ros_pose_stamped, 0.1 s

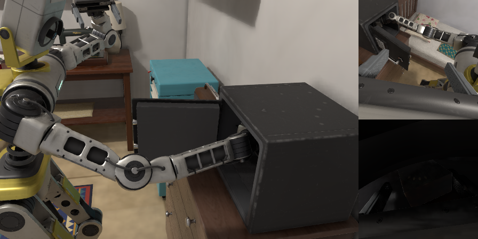R 755 -147 187, 77 61 -16, 62 -78 0, 110. L 244 114 477, 29 -80 -52, -95 -31 -4, 110. Camera 288 -920 661, 19 86 -47, 98 -20 3
right_pose: {position: {x: 0.7549, y: -0.1468, z: 0.1868}, orientation: {x: -0.718, y: -0.250, z: -0.614, w: 0.214}}
right_gripper: {position: 0.1100}
left_pose: {position: {x: 0.2436, y: 0.1143, z: 0.4770}, orientation: {x: 0.700, y: -0.519, z: 0.409, w: 0.271}}
left_gripper: {position: 0.1100}

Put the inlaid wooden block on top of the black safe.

right_pose: {position: {x: 0.7457, y: -0.1383, z: 0.1866}, orientation: {x: -0.711, y: -0.268, z: -0.608, w: 0.229}}
right_gripper: {position: 0.0700}
left_pose: {position: {x: 0.2434, y: 0.1148, z: 0.4768}, orientation: {x: 0.700, y: -0.519, z: 0.409, w: 0.271}}
